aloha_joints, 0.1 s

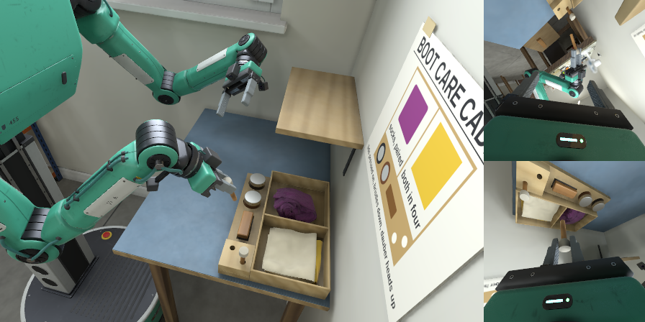R joints 15 -8 -21 118 9 -92 -12, 563 1 251, 54 42 -73, -61 79 0, 22. L joints 21 28 0 108 98 -98 80, 518 208 331, -3 -91 -42, 69 -32 65, 100. Torso joints 779. Base. Camera 667 -444 731, -12 74 -66, 97 23 7
[0.364, 0.491, 0.000, 1.877, 1.711, -1.712, 1.397, 0.91, 0.254, -0.138, -0.375, 2.058, 0.154, -1.614, -0.211, 0.20, 0.779, 0.000, 0.000, 0.000]

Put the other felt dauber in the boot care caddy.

[0.364, 0.490, 0.000, 1.877, 1.711, -1.713, 1.398, 0.91, 0.271, -0.151, -0.376, 2.001, 0.077, -1.655, -0.149, 0.00, 0.779, 0.000, 0.000, 0.000]
